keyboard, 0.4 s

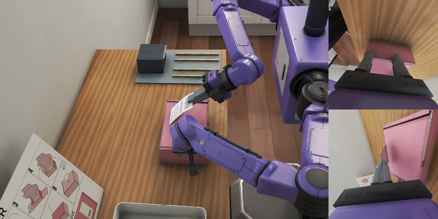R 35 810 905, -80 59 8, 59 81 -6, 0. L 19 898 757, 4 90 43, -100 0 10, 54. Base. Camera 980, -5 68 73, 100 7 0

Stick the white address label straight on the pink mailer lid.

R> a6 f12 w2 x1
